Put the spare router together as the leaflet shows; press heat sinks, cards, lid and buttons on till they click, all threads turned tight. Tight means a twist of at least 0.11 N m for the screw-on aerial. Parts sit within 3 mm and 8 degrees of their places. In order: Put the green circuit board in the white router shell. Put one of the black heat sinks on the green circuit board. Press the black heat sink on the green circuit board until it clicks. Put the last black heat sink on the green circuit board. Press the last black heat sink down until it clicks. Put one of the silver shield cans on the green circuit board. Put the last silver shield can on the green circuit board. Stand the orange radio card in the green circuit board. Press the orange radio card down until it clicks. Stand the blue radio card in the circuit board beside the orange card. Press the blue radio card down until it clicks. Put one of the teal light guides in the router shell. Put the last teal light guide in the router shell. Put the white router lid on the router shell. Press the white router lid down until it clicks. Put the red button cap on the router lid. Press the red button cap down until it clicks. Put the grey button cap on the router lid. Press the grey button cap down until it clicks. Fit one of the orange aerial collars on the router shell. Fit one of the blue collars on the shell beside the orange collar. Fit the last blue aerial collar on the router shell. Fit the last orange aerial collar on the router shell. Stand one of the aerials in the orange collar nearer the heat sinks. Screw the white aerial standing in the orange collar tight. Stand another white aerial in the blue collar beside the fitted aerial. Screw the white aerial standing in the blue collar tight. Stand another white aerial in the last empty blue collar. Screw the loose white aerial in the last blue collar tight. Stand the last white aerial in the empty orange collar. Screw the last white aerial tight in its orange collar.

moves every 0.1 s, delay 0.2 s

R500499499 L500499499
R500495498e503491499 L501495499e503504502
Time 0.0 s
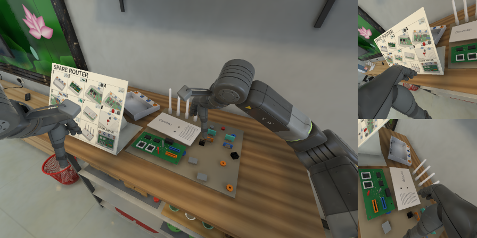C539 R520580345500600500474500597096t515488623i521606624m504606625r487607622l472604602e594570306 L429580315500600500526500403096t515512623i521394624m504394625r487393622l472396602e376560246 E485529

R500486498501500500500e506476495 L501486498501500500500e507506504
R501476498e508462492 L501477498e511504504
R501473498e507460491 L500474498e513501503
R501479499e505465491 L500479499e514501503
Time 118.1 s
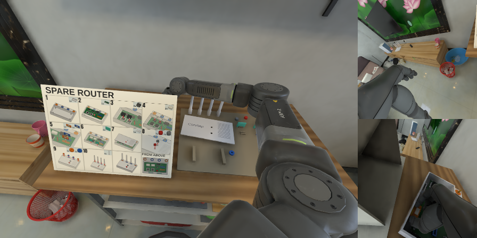C546 R476624367490596474406500535012t515528624i515566625m506544574r490540566l478539560e572565338 L380552209500600500576500435096t515512623i521394624m504394625r487393622l472396602e407546128 E461540

R500501499
R500500499
R500499500
R500497500i500502500
R500495501i500501500
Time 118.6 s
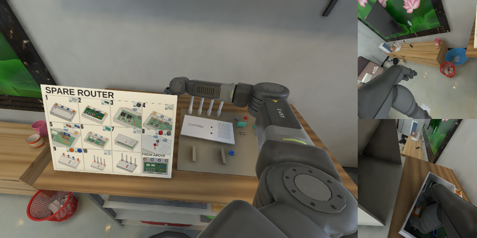C546 R476624366491596474406500535013t515528624i515568626m506544574r490540566l478539560e572565338 L380552209500600500576500435096t515512623i521394624m504394625r487393622l472396602e407546128 E461540

R501494502
R501495503
hold
hold
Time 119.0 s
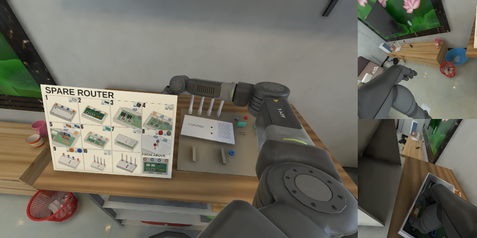C546 R476622367491596474406500535013t515527624i515568626m506544574r490540566l478539560e572564338 L380552209500600500576500435096t515512623i521394624m504394625r487393622l472396602e407546128 E461540

hold
R500501506503505500500t500494500i500506500
R499502510505509500500t500490500i500510500
R499501509504508500500
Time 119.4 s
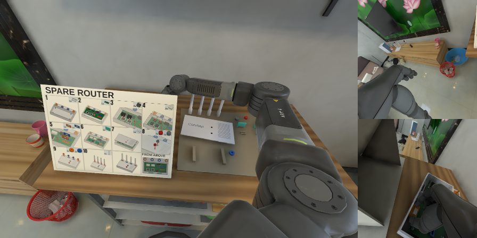C546 R476622368490596475407500536015t515526624i515569626m506544574r490540566l478539560e573564338 L380552209500600500576500435096t515512623i521394624m504394625r487393622l472396602e407546128 E461540

hold
R500500501i500501500
hold
Ri500499500
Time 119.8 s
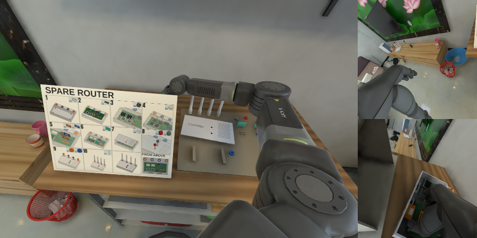C546 R476623370489597480410498543028t515518624i515577626m506543574r490540566l478539560e573564338 L380552209500600500576500435096t515512623i521394624m504394625r487393622l472396602e407546128 E461540

R500500500
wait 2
R499500500501500500500t500502500i500496499
R498500500502500500500t501507500i501491499m500500497r500501498l501500498
R498501499502500499500t500502500i500497500m501500500r500501500l501500500
R499502500t500499500i500501500m500500501
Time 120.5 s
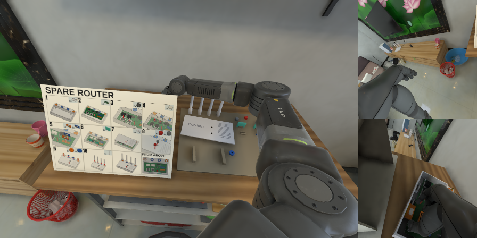C546 R475623370489598481410498543021t515521624i516572625m506543573r490540565l479539559e573564338 L380552209500600500576500435096t515512623i521394624m504394625r487393622l472396602e407546128 E461540

R500503500r500500501
R501504500
R501504500
R500504500
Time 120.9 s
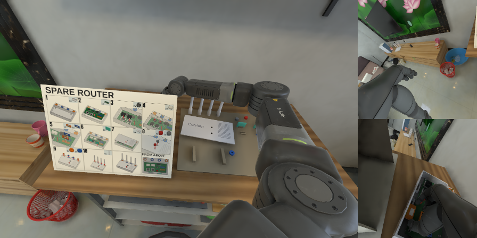C546 R475625370490598482410498543025t515519624i515574625m506543574r490541566l479539559e572564338 L380552209500600500576500435096t515512623i521394624m504394625r487393622l472396602e407546128 E461540

hold
R500502500
hold
hold
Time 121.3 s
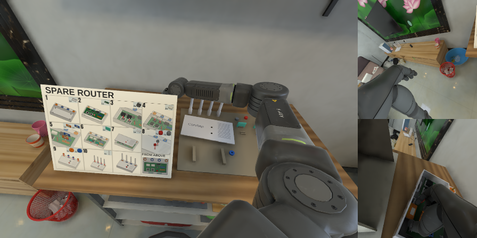C546 R475626370490598482410498543025t515519624i515574625m506543574r490541566l479539559e572565338 L380552209500600500576500435096t515512623i521394624m504394625r487393622l472396602e407546128 E461540

hold
hold
hold
R501499500
R502500500
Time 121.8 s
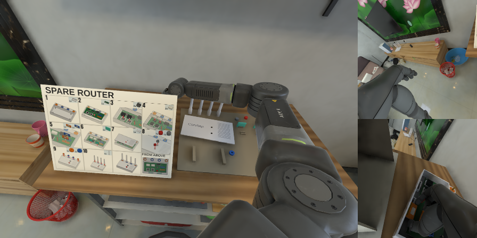C546 R475626370489598482410498543025t515519624i515574625m506543574r490541566l479539559e572565338 L380552209500600500576500435096t515512623i521394624m504394625r487393622l472396602e407546128 E461540

hold
hold
hold
R500500500500501500500
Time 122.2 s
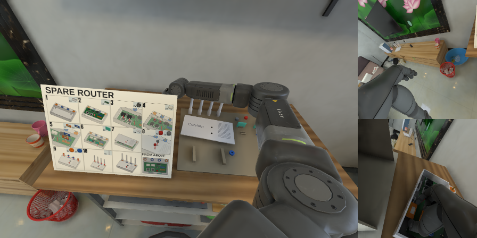C546 R475626370490598482410498543025t515519624i515574625m506543574r490541566l479539559e572565338 L380552209500600500576500435096t515512623i521394624m504394625r487393622l472396602e407546128 E461540

R500500499
hold
hold
hold
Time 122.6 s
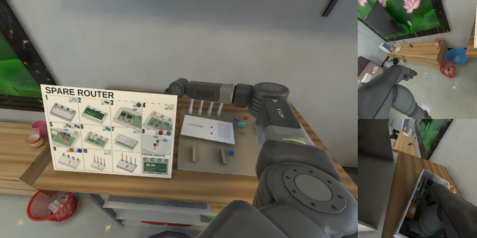C546 R475626370489598482410498544025t515519624i515574625m506543574r490541566l479539559e573565338 L380552209500600500576500435096t515512623i521394624m504394625r487393622l472396602e407546128 E461540

hold
hold
R499501500
Rt501500500
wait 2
Rt500505500i499496500
Ri500496500
Ri500496500
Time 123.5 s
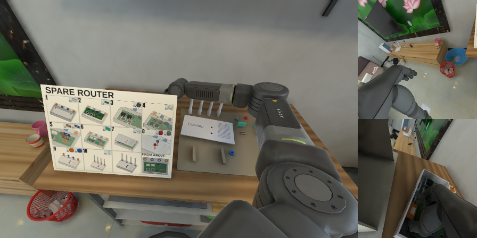C546 R475626370490598482410499544025t515519624i515574625m506543574r490541566l479539559e572565338 L380552209500600500576500435096t515512623i521394624m504394625r487393622l472396602e407546128 E461540

Rt500502500i500498500
Rt501506499i501494499m500500498r500500498l500500499
Rt501507499i501493499m500500497r500500497l500500497
Rt501508499i501493499m500500497
Rm500500497r500500497l501500497
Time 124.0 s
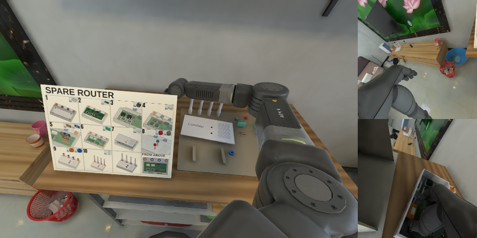C546 R475626370490598482410499544022t515520624i515571625m506543573r490540565l479540558e572565338 L380552209500600500576500435096t515512623i521394624m504394625r487393622l472396602e407546128 E461540

Rm500500497r500500497
Ri500493499m500500497l500501498
Rm500500497r500500497l500500498
hold
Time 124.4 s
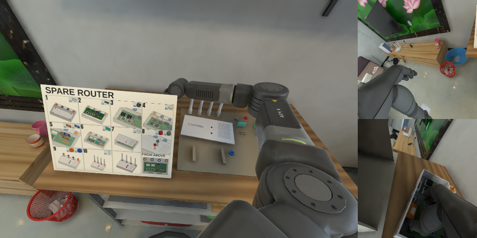C546 R475626370489598482410498544022t515521624i515571625m506543569r490540561l479540555e572565338 L380552209500600500576500435096t515512623i521394624m504394625r487393622l472396602e407546128 E461540

R501500500m500500497r500501498l500501498
R501499500
R501497500
R501494500t500505499i501496499m500501500r500501499
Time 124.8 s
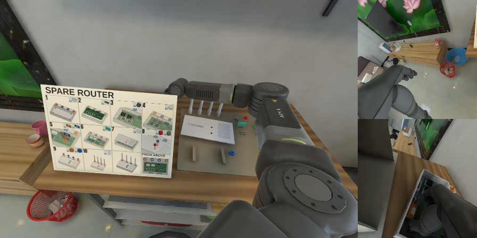C546 R475626370489598482410498544021t515521624i515571625m506543566r490541559l478541553e572565338 L380552209500600500576500435096t515512623i521394624m504394625r487393622l472396602e407546128 E461540

R502491501t500504499m500501501r500501500l500500501
R502490501t500503500i500498500m500500502r500500501e502494500
R502488501m500500502r500500502l501499502e503492500
R502487501t499499501i499501501m500499508r500498507l501498506
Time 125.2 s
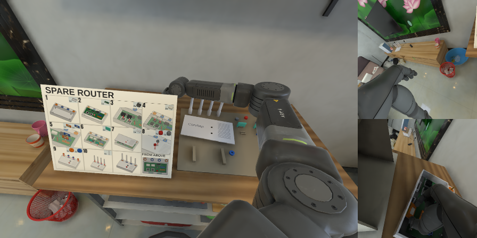C546 R476624370489598482410498544015t515526623i516567625m506544566r490542558l478541553e573563338 L380552209500600500576500435096t515512623i521394624m504394625r487393622l472396602e407546128 E461540

R502491501t500503501i500497501m500500508r500499507
R501495501l500499504
Rt500505500i501494500
Rt500506500i501493500
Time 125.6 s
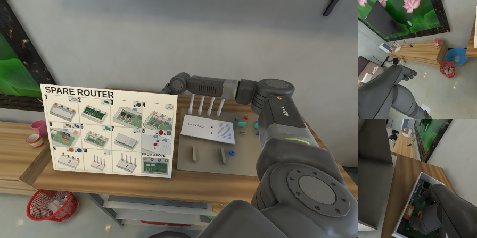C546 R477620370489598482410498544011t515528625i515565626m506543574r490540566l479539559e574561338 L380551209500600500576500435096t515512623i521394624m504394625r487393622l472396602e407546128 E461540

Rt499505500i500494500
Rt499505500i500494500
Rt500505500i501493500
Rt500505500i501493500
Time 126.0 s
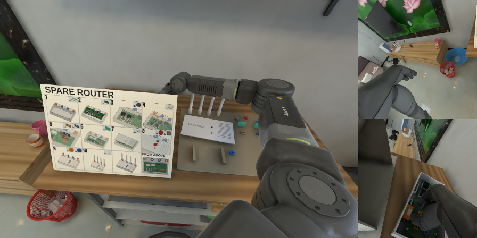C546 R476620370489598482410498544002t515534625i516558626m506544574r490540566l479539559e574561338 L380551209500600500576500435096t515512623i521394624m504394625r487393622l472396602e407546128 E461540

R500499500t500499500i500501500
R497493499499500499500t500492499i498511499
R493488499499499499500t500486500i498519500
R493486500i499515499
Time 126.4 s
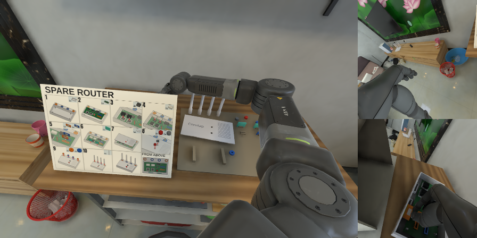C546 R476620370490598482410499544000t515537625i517552626m506544574r490540566l479539559e574561338 L380551209500600500576500435096t515512623i521394624m504394625r487393622l472396602e407546128 E461540

R497490500
hold
hold
hold
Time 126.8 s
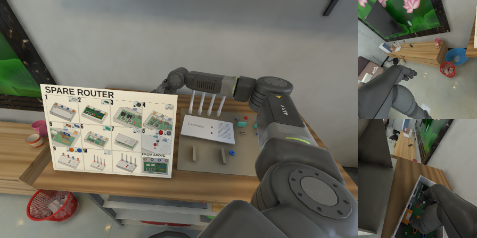C546 R475615370490598481410500543018t515524625i515570626m506544575r490540566l479539559e572560339 L380551209500600500576500435096t515512623i521394624m504394625r487393622l472396602e407546128 E461540

R500499500
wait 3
Rt500496500i499505501
Rt500486502i499517502
Rt500473501i500528500
Rt500470498i500528497
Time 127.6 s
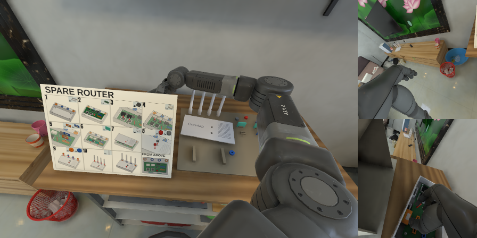C546 R474615370490598481410500543026t515519625i514577627m506544575r490540566l479539559e572560339 L380551209500600500576500435096t515512623i521394624m504394625r487393622l472396602e407546128 E461540

Rt500478496i501518496
hold
Rt500496499
hold
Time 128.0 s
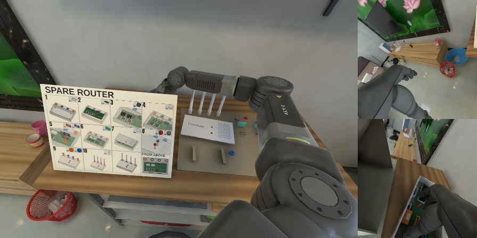C546 R474615370490598481410500543069t515490624i515604624m506544575r490540566l479539559e572560339 L380551209500600500576500435096t515512623i521394624m504394625r487393622l472396602e407546128 E461540

Ri500501500
Rt500502500i500497501
Rt500507501i500487502
Rt500512501i500483499
Rt500513500i500486495
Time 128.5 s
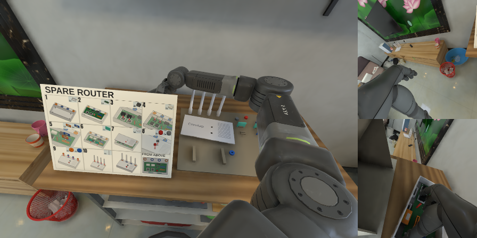C546 R474615370490598481410500543069t515490623i515603624m506544575r490540566l479539559e572560339 L380551209500600500576500435096t515512623i521394624m504394625r487393622l472396602e407546128 E461540

Rt500513494i500489487
Rt500512487i501489484
Rt501511484i500497492
Rt500505491i500497495
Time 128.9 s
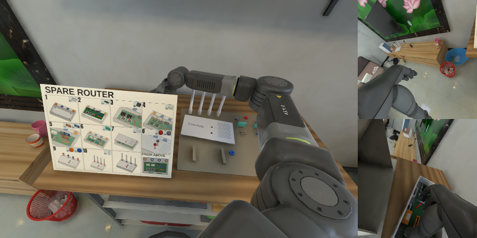C546 R474615370490598481410500543038t515509619i516580613m506544575r490540566l479539559e572560339 L380551209500600500576500435096t515512623i521394624m504394625r487393622l472396602e407546128 E461540

Rt500503496i500501500
Rt499502500i500497499m500500499r500500499l500500499
Rt500503498i500499499r499500500l501500500
Rt500501500i500498498r500500499
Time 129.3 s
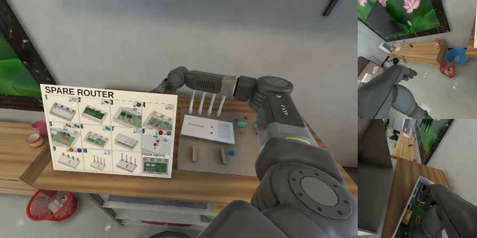C546 R474615370490598481410500543029t515516608i516577608m506544574r490540566l479539559e572560339 L380551209500600500576500435096t515512623i521394624m504394625r487393622l472396602e407546128 E461540

Rt500503500i500497498m500500497r500500497l500501498
Rt501500499i500500499m500500501r500500501l500500501
Rt501500498i500501500r500500501l500500501
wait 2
R500503500
R500508500
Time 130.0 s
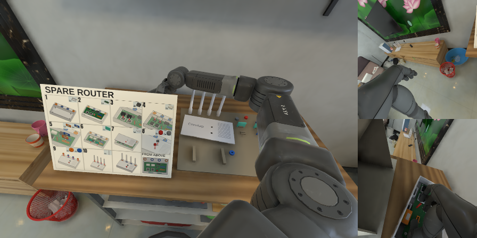C546 R474615370490598481410500543029t516517607i516577607m506544575r490540566l479539560e572560339 L380551209500600500576500435096t515512623i521394624m504394625r487393622l472396602e407546128 E461540

R500512500
R501514500
R501513500
R501512500
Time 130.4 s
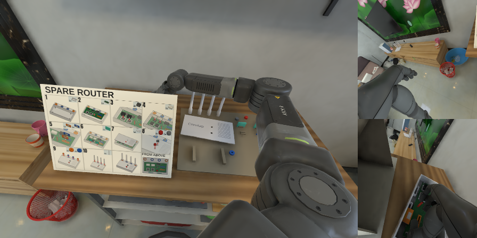C546 R474619370490598481410500543029t516517607i516577607m506544575r490540566l479539560e572562339 L380551209500600500576500435096t515512623i521394624m504394625r487393622l472396602e407546128 E461540

R500507500
R500503500
hold
hold
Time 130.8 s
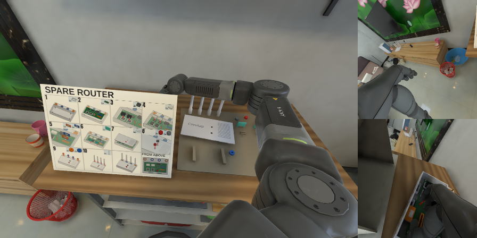C546 R475623370490598481410500543029t516517607i516577607m506544575r490540566l479539560e572563339 L380551209500600500576500435096t515512623i521394624m504394625r487393622l472396602e407546128 E461540

Rt500501500i500499501
Rt501507500i501494501
Rt501512500i501488501
Rt501511500i501488500
Ri501494500
Ri501495499
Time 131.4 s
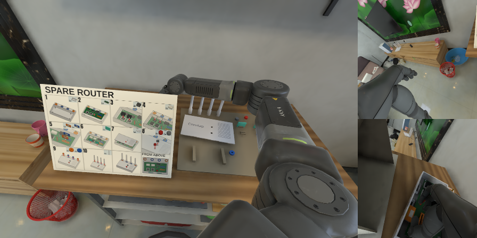C546 R475623370490598481410500543012t517528607i517565608m506544575r490540566l479539560e572563339 L380551209500600500576500435096t515512623i521394624m504394625r487393622l472396602e407546128 E461540

Rt500503500
Rt499495499i500497499m500500499
Rt500496499i500499500
Rt500503500
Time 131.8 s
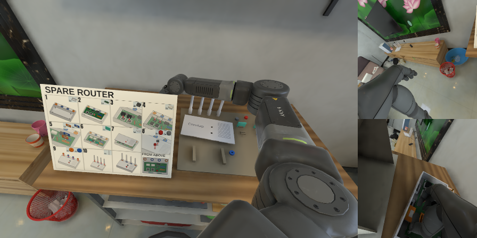C546 R475623370490598481410500543010t517528606i518562607m506544574r490540566l479539560e572563339 L380551209500600500576500435096t515512623i521394624m504394625r487393622l472396602e407546128 E461540

Rt500502500i500499500
Rt500504499i500497499m500500497r500500497l500500497
Rt500501500i500499500m500500501r500500501l501500500
Rt500501500i500499500m500500501r500500501l500500501
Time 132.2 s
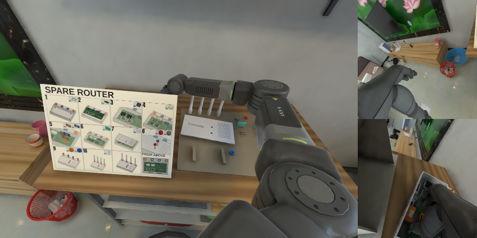C546 R475623370490598481410500543006t517531606i518560607m506544572r490540565l479539558e572563339 L380551209500600500576500435096t515512623i521394624m504394625r487393622l472396602e407546128 E461540

Ri500502501
R499501496497500501500t501501500i500501500
R497503491494500502500
R497505491494500502500t500501500
R499505495
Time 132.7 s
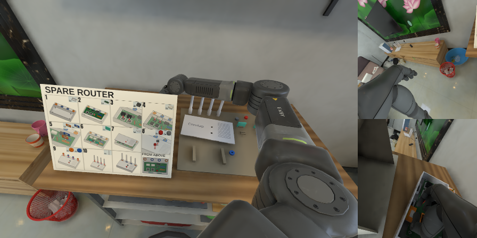C546 R474623368489596476410500543005t518532606i518561608m506544574r490540566l478539560e571563339 L380551209500600500576500435096t515512623i521394624m504394625r487393622l472396602e407546128 E461540

R500505499
R500505500
R500506500
R500506500
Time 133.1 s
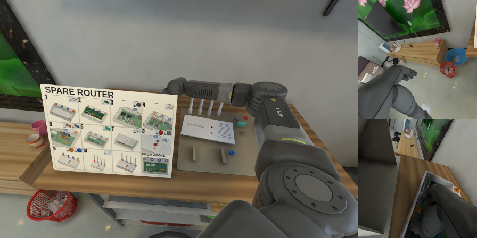C546 R474625367488596475410500543005t517533606i518561608m506544574r490540566l478539560e571565339 L380551209500600500576500435096t515512623i521394624m504394625r487393622l472396602e407546128 E461540

R500506501m500500501
R500505501
R500505501
R500505501
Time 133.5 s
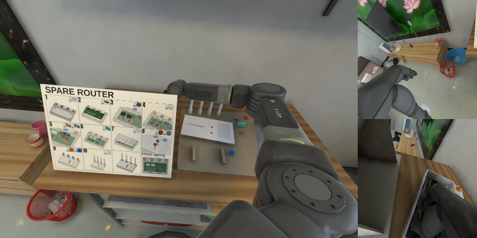C546 R474628367488596475410500543004t517533606i518561608m506543574r490540566l478539560e571566339 L380551209500600500576500435096t515512623i521394624m504394625r487393622l472396602e407546128 E461540

hold
Rm499501501
hold
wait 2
R501501500t500500501m500501501
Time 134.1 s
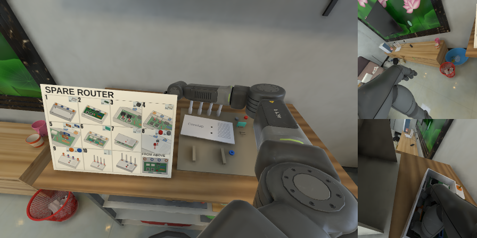C546 R474629367488596475410500543004t518533606i518561607m506544574r490540566l478539560e571566339 L380551209500600500576500435096t515512623i521394624m504394625r487393622l472396602e407546128 E461540

R502501500i499500501
R503501499
R504501499t500499501
hold
R502501499m501500500
R501497500
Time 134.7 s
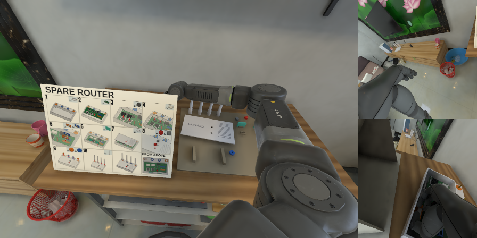C546 R475628367488596475410500543004t518533606i518562608m506544575r490540566l478539560e572566338 L380551209500600500576500435096t515512623i521394624m504394625r487393622l472396602e407546128 E461540

R502492500t500498501
R502484502500501501500t500499500
R502478503500503504500i500500499e508491498
R502474506500505509500e515490495
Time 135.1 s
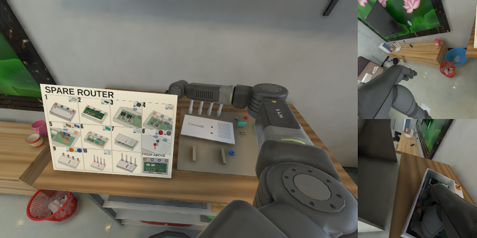C546 R475625367487596475410500544006t518532607i518561608m507544575r490540566l478539560e573565338 L380551209500600500576500435096t515512623i521394624m504394625r487393622l472396602e407546128 E461540

R503473507500507513500e518494493
R504478507500506512500t500501500
R503484505500505509500
R501491503500503505500
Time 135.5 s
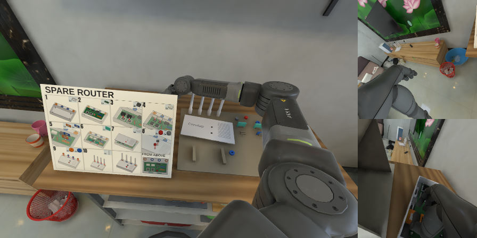C546 R475616370473593476414488550005t518532607i518562608m507544575r490540566l478539560e579562336 L380551209500600500576500435096t515512623i521394624m504394625r487393622l472396602e407546128 E461540

hold
hold
hold
Ri500500501
Rt500497504i499504506
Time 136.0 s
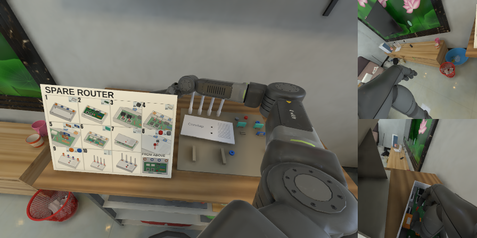C546 R476614370468592477416484552005t518533607i518562608m507544575r490540566l478539560e580562335 L380551209500600500576500435096t515512623i521394624m504394625r487393622l472396602e407546128 E461540

Rt500487512i497517515
Rt501472517i496533516
Rt499463512i499534509m499500500
Rt498469504i501525500
Rt498485500
